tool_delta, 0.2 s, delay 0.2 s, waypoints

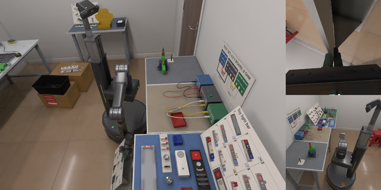R -267 1424 663, -35 63 -69, 87 49 1, 3. Base. Camera 1699, -4 68 73, 100 6 0

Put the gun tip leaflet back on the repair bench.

R439456450501499500497 B500500500
